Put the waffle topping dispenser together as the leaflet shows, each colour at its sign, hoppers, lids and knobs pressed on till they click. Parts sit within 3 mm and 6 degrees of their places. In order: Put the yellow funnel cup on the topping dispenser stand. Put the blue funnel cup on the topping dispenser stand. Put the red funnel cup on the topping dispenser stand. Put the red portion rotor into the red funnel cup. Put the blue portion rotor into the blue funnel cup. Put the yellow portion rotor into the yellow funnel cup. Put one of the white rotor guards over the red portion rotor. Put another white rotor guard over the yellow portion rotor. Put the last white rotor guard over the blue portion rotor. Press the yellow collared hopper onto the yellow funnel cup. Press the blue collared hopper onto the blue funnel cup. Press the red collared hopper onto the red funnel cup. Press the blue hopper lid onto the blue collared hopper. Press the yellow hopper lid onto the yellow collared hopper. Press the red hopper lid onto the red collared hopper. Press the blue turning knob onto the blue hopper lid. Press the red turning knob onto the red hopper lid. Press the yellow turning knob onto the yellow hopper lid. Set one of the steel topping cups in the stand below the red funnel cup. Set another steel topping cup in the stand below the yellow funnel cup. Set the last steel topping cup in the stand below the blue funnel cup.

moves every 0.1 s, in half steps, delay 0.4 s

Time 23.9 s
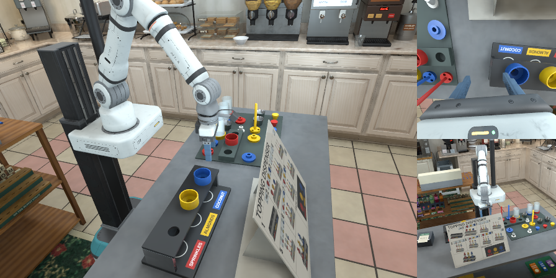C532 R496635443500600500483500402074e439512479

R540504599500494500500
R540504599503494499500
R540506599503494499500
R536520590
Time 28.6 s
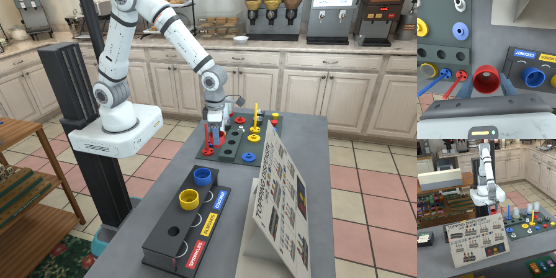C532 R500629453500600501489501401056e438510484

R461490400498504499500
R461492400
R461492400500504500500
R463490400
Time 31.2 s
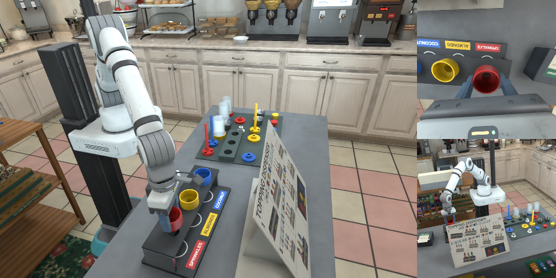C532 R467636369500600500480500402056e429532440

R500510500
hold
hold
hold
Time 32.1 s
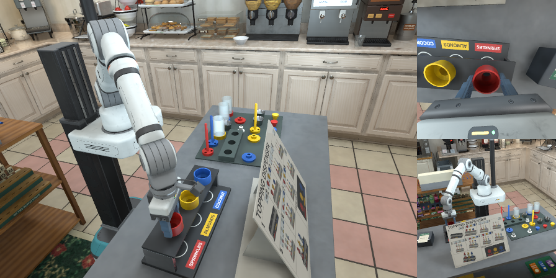C532 R467642369500600500480500402056e430534438

hold
hold
R500504500500502500518
hold
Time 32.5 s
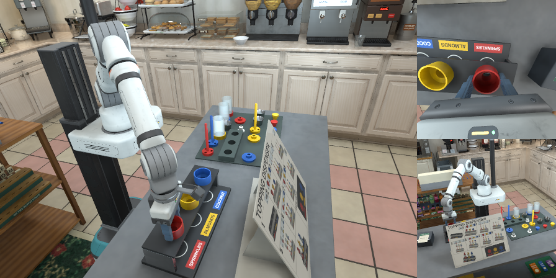C532 R467646369500600500480500402056e431535437

hold
hold
hold
hold
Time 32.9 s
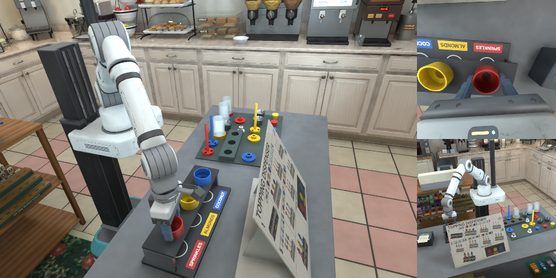C532 R467646369500600500479500402056e431535437

R498486499
R500464500
R502444513
R506436535
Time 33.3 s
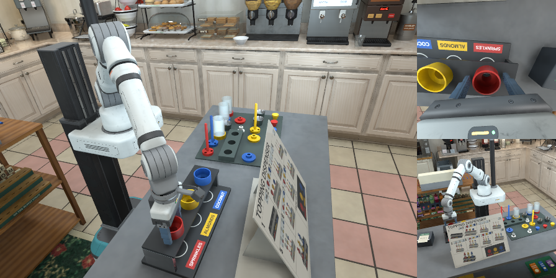C532 R467646369500600500479500402074e431536437

R512444563
R517464586
R520482602
R521486604
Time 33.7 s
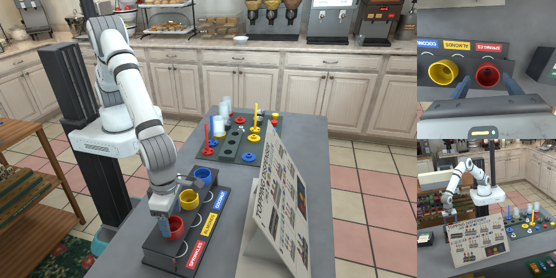C532 R467638371500600500479500402074e430532439

R519486603
R519486603
R519486603502498501500
R520486606
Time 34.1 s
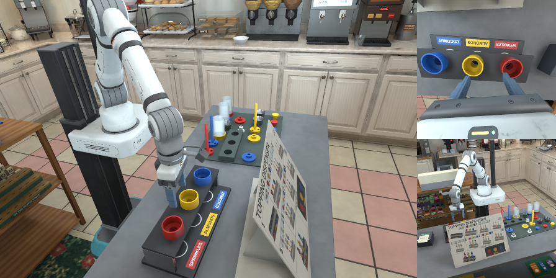C532 R471631390500600500479500402074e429521452

R521486604
R519486603
R519486603
R519486603
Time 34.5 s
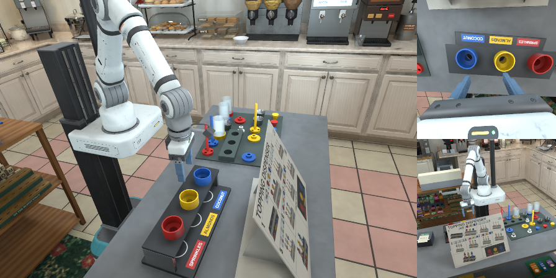C532 R475628412500600500480500402074e428513465

R519486603
R519486603
R521486604
R521486604
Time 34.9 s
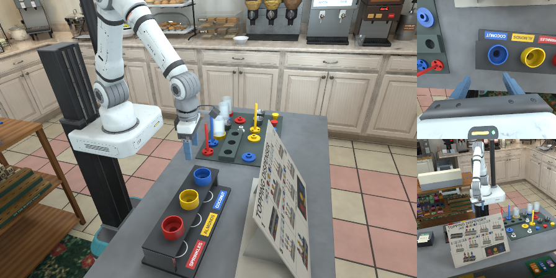C532 R480625434500600500480500402074e426507478

R519486603
R520486602
R520490602
R520496599
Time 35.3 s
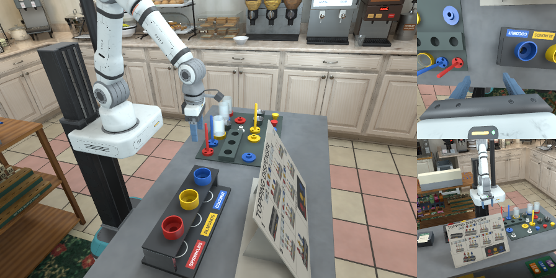C532 R484623457500600500480499402074e424503489

R517508577
R510526544
R504530518502498501500
R502518505
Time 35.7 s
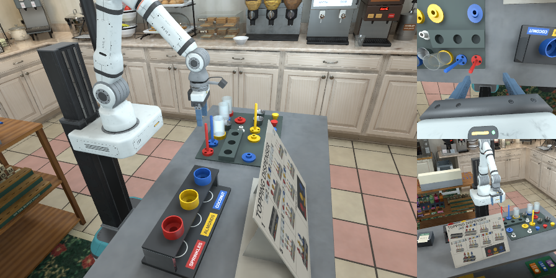C532 R488620479500600499480499402074e421501498

hold
hold
R501498498
hold
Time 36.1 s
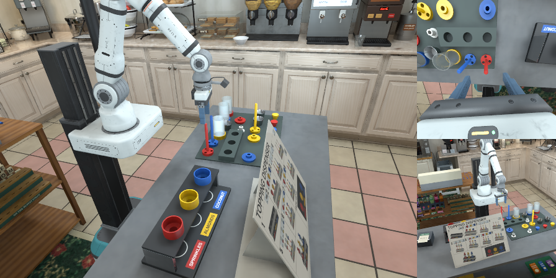C532 R490625487499600500481500402074e424502500

hold
hold
R500520500500500500460
R500540500
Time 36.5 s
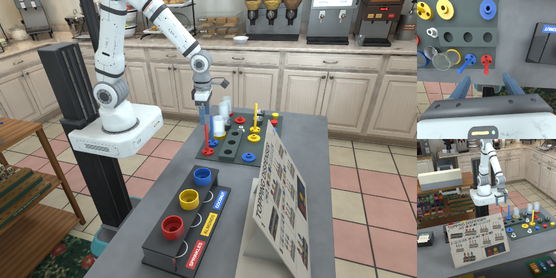C532 R490625487500600500481500402074e425502500

R501556498
R501560498
R500554500
R500542500
R500524500
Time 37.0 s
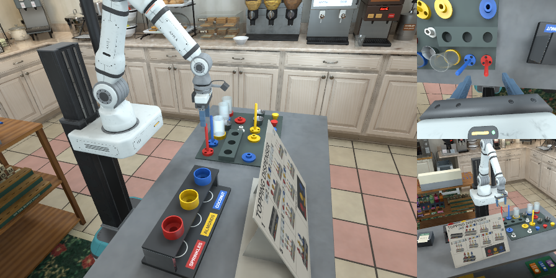C532 R490629487500600500481500402067e428503500

hold
hold
hold
hold
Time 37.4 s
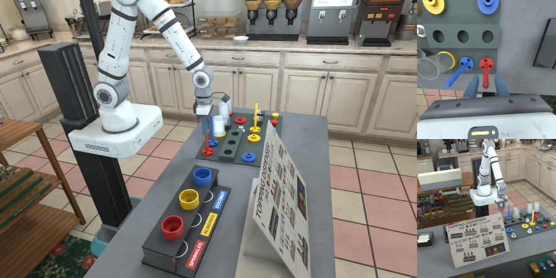C532 R491640487499600500481500402034e437507498

R500500500500500500473
hold
hold
hold
hold
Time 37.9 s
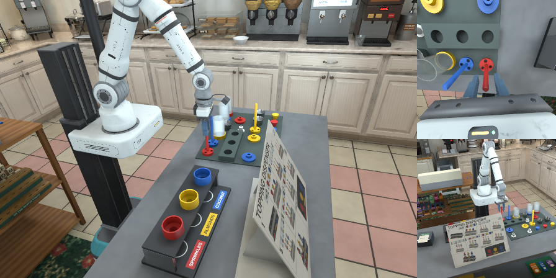C532 R491641487500600500481500402034e438508497

hold
hold
hold
R500496500
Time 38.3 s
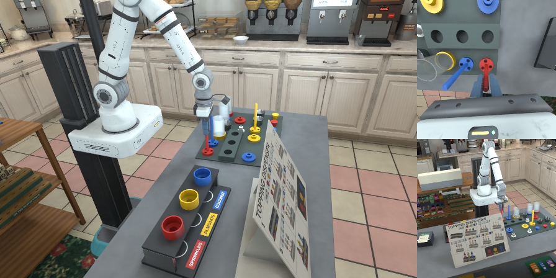C532 R491641487500600500481500402012e438508497

R500476500
R498452499
R497428494
R498412483
R496408466
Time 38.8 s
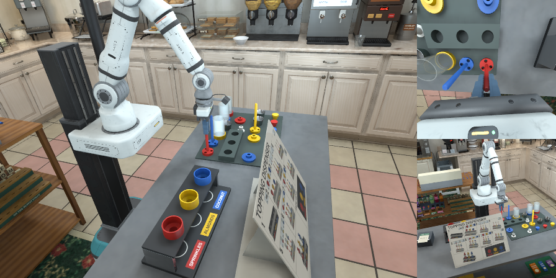C532 R491641487500600500481500402011e438508498

R490416447
R485434426
R484452412
R481468404
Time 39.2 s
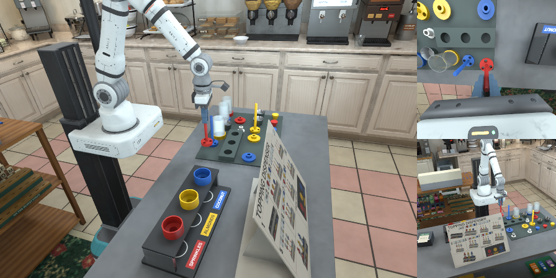C532 R490625485500600500481500402011e427503499

R481478399498500499500
R480486398
R480488398
R482486397
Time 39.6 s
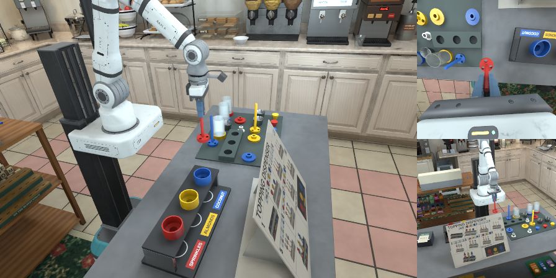C532 R487613471500600501481501402011e417500498

R481486397500502500500
R481486397
R480488398
R481488399
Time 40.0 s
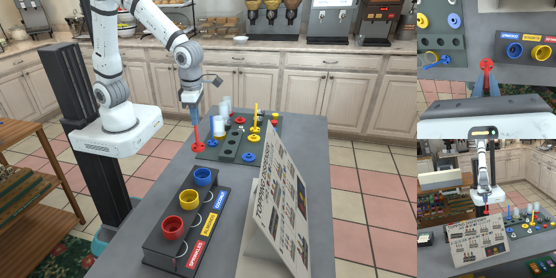C532 R482608447500600500481500402011e417501492

R480486398
R480486398
R480486398
R480486398
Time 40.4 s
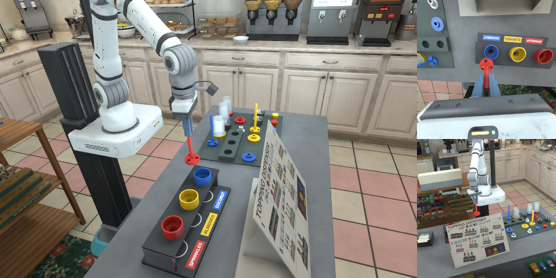C532 R478605425500600501480501402011e419503483

R480486398
R480486398
R480486398
R481490399
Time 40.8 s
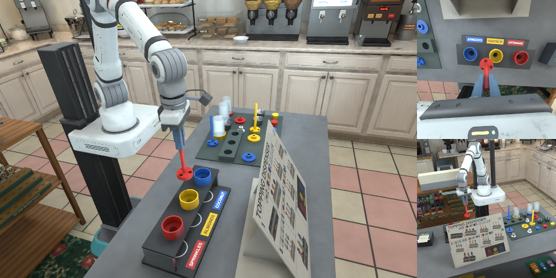C532 R474602403500600501480501402011e421507472

R482498406498502499500
R488518434
R493534467
R498532490
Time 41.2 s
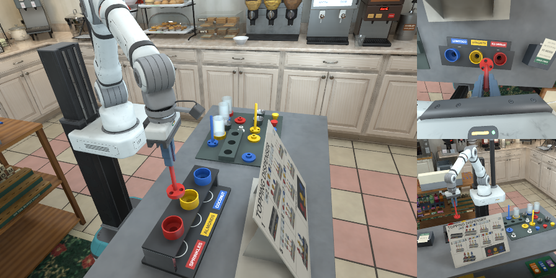C532 R469599381500600501480501402011e423514459

R499522497
R500510500
hold
hold
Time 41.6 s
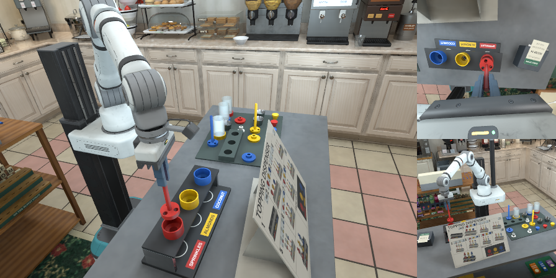C532 R467603369500600500479501402011e425522448

hold
hold
R497514501
R497528501
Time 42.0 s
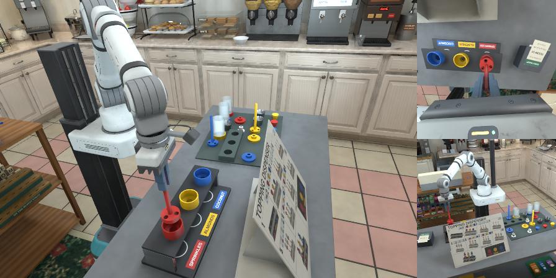C532 R467606369500600500479500402011e425522448

R499532502
R500528500
R499522502
R500518500
R500514500
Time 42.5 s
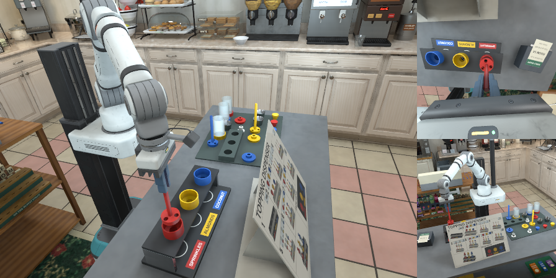C532 R467608369500600500479500402011e425523447

R500510500
R500506500
hold
hold
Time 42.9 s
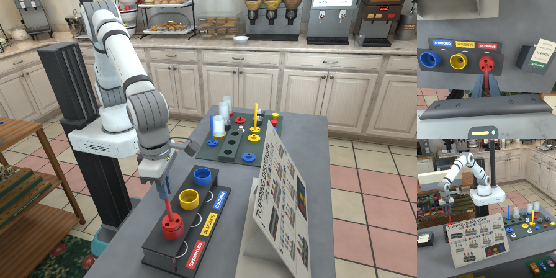C532 R467614369500600500479500402011e426524446

hold
R499508502
R499518502
R500524500
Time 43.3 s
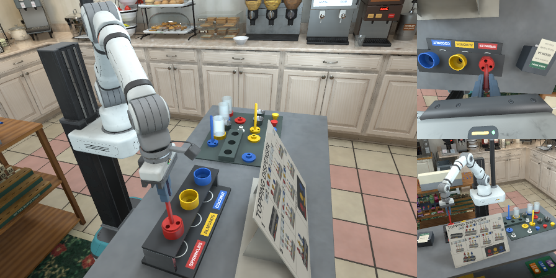C532 R467615369500600500479500402011e426524446

R498522499
R498514499
hold
hold
R500506500500500500523
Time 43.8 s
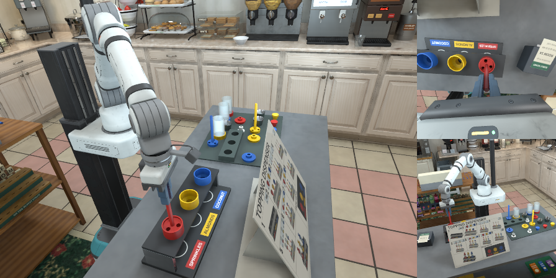C532 R467619369500600500479500402011e426525445

hold
hold
hold
hold
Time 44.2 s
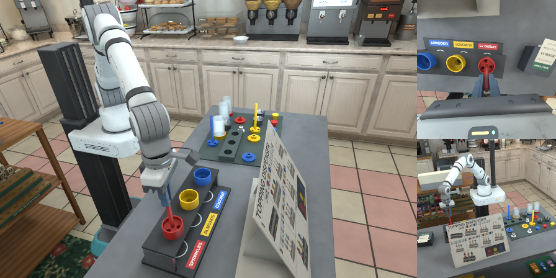C532 R467620369500600500479500402011e426526444

hold
R500496500
R500476500
R500452500
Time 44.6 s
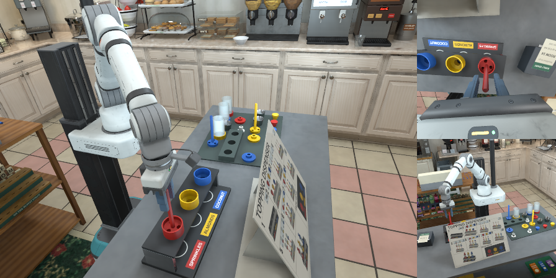C532 R467620369500600500479500402034e427526444

R500426500
R500408504
R505404521500498500500
R510414544
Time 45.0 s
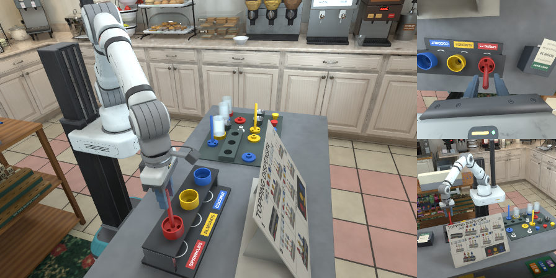C532 R467617369500600500479500402034e426525445

R516444572502496501500
R519478592
R521504600500496500500
R523516601500496500500
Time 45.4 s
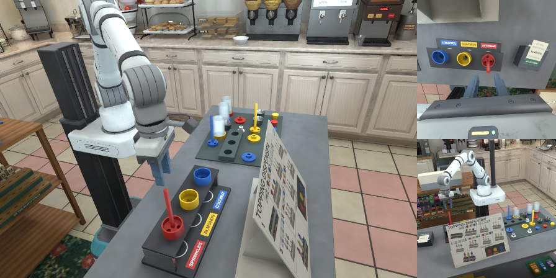C532 R467598372501600500480500402034e424520450

R522520603500496500500
R520520602502496501500
R520520602502496501500
R521520600500496500500
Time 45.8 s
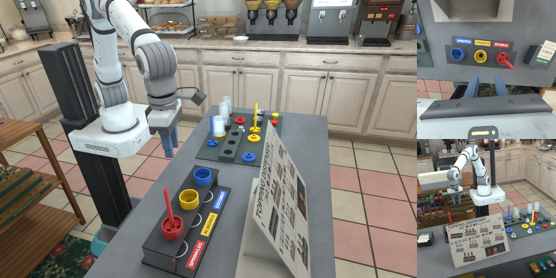C532 R472595392500600500482500402034e422511464

R523520601500496500500
R522520603503496499500
R520520602503496499500
R521520600500496500500
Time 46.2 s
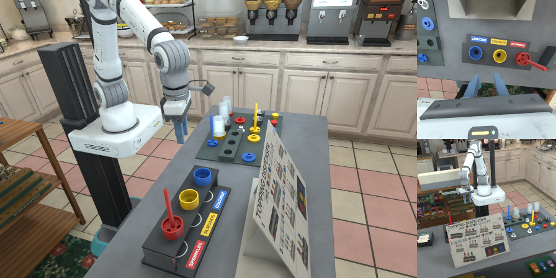C532 R476599413500600500485500401034e420506476

R521520600500496500500
R521520600502496501500
R521522600503496499500
R521522600501496498500
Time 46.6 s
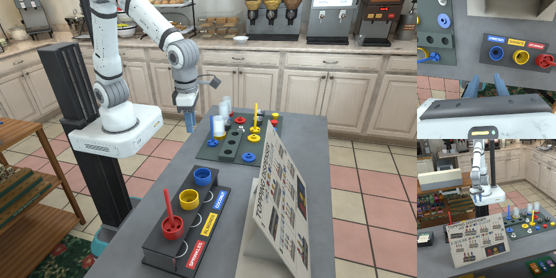C532 R481604435500600500488500401034e418502486

R520520602500496500500
R520520602502496501500
R523520601502496501500
R523520601501496498500
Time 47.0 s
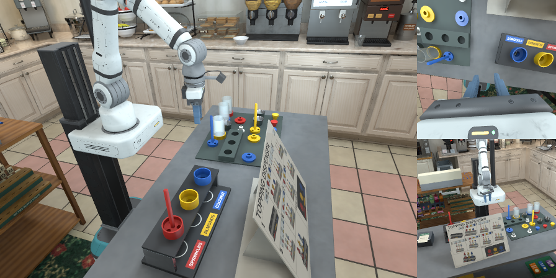C532 R486609456500600500491500400034e417501493

R521520600501496498500
R520522599502496501500
R522528594502496501500
R521534584
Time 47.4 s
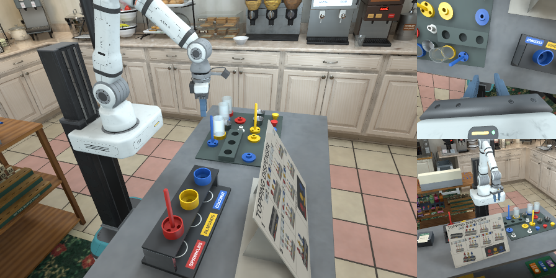C532 R490613478500600499494499400034e418500499

R514538555501498498500
R506538526
R502524508
hold
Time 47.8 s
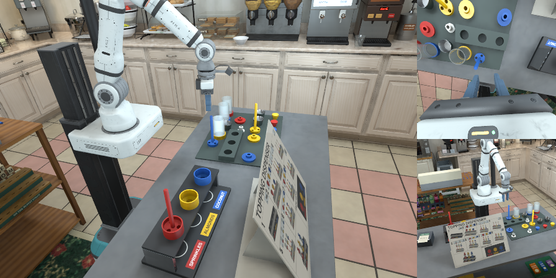C532 R495619499500600500497499400034e422501504

R498500499
hold
hold
hold
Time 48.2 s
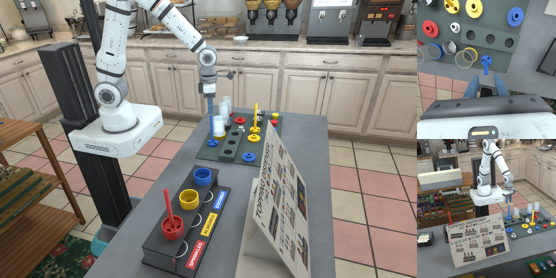C532 R496625505500600500498500400034e428503506

hold
R500520500
R500540500
R500556500
R500560500
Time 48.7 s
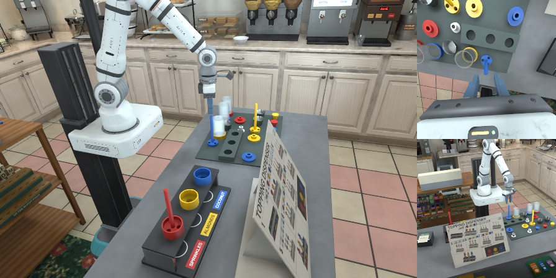C532 R496625504500600500498500400034e428503506

R500556500
R500544500
R500522500
R500506500
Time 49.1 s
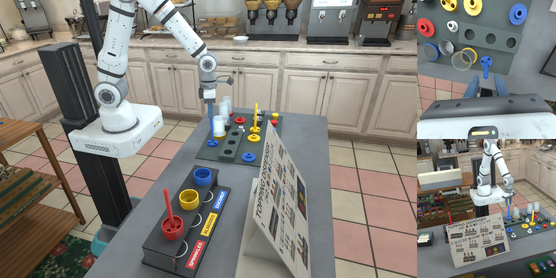C532 R496632504500600500498500400034e433505506

hold
hold
hold
R498500499500500500474
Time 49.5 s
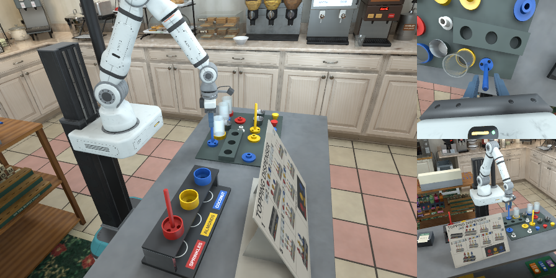C532 R496642504500600500498500400034e441509505

hold
hold
hold
hold
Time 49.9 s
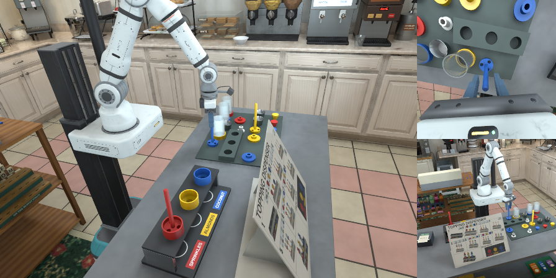C532 R496642504500600500498500400034e441509505

hold
R500486500
R500464500500500500496
R498446483500500500504
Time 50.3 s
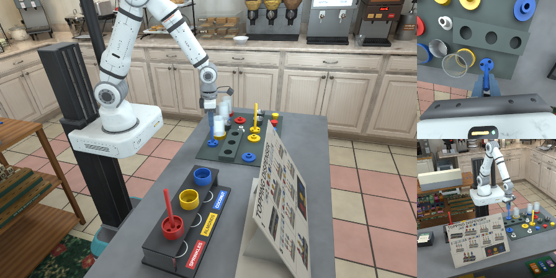C532 R496642504500600500498500400011e441509505

R494440452500502500500
R492444426500506500500
R489452410500508500500
R489458406500506500500
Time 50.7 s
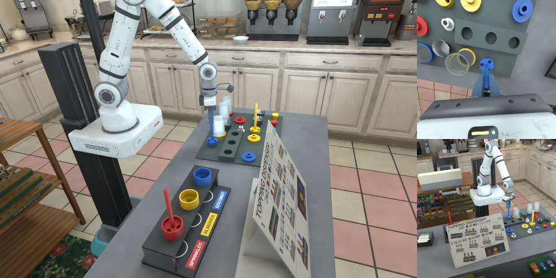C532 R496637504500600500498500400011e438507505

R488460403499506502500
R489460401499506502500
R489460401500508500500
R490460404498508499500
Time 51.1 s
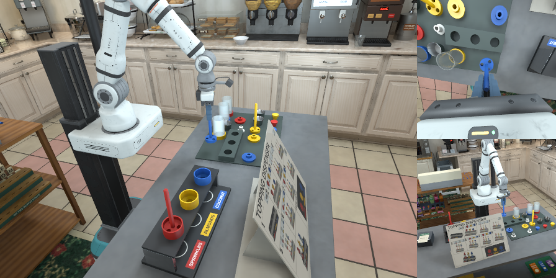C532 R494626488500600501494501400011e428503501

R490460404498506499500
R490460404497506501500
R489460401499506502500
R489460401500506500500
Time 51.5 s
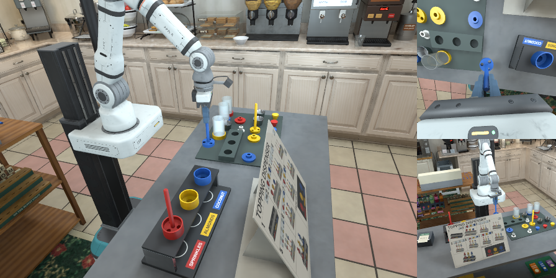C532 R492617467500600501489501401011e424502495

R488460403500508500500
R490460404498508499500
R489464406498506499500
R491484420499504502500
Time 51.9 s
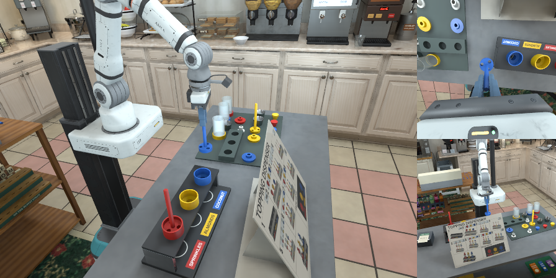C532 R489608446500600501484501401011e422503489

R493514449499504502500
R497530476
R499526493
R501516498
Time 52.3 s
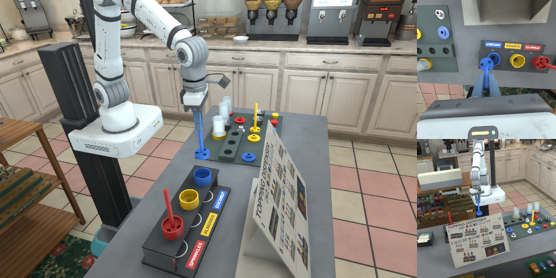C532 R487600426500600501479501402011e422504482

hold
hold
R499498502
hold
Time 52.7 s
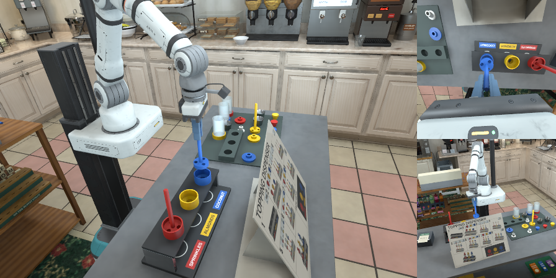C532 R486605421500600500478500403011e425507477

hold
hold
R498514499
R498526499
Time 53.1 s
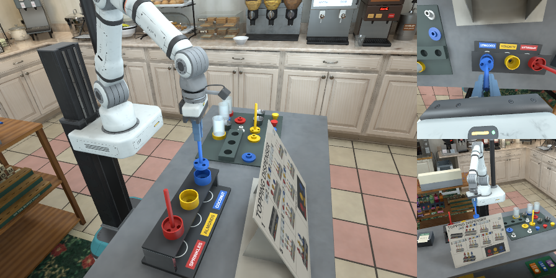C532 R486606421500600500478500402011e425507477

R498530499
R500528500
R500522500
R500514500
R500510500
